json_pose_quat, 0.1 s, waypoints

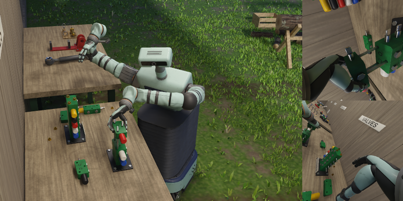R 424 -361 320, 33 0 -94, 94 0 33, 81, tips 12 -11 103, 20 89 104, 6 90 106. L 747 66 193, 63 63 -46, -70 71 1, 46, tips 15 -10 105, 21 -69 105, 7 -69 105. Base. Camera 1904 800 1157, -77 -38 -51, -47 88 4
{"right": {"position": [0.424, -0.361, 0.320], "rotation": [0.118, 0.696, 0.698, 0.119], "gripper": 0.081, "thumb": [0.012, -0.011, 0.103], "index": [0.020, 0.089, 0.104], "middle": [0.006, 0.090, 0.106]}, "left": {"position": [0.747, 0.066, 0.193], "rotation": [0.480, -0.324, 0.790, 0.201], "gripper": 0.046, "thumb": [0.015, -0.010, 0.105], "index": [0.021, -0.069, 0.105], "middle": [0.007, -0.069, 0.105]}, "base": [0.000, 0.000, 0.000]}

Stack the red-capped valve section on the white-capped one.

{"right": {"position": [0.423, -0.361, 0.321], "rotation": [0.119, 0.694, 0.700, 0.121], "thumb": [0.013, -0.011, 0.103], "middle": [0.006, 0.090, 0.105]}, "left": {"position": [0.745, 0.065, 0.148], "gripper": 0.031, "thumb": [0.013, -0.044, 0.095], "index": [0.019, -0.052, 0.103], "middle": [0.005, -0.052, 0.101]}, "base": [0.000, -0.001, 0.000]}
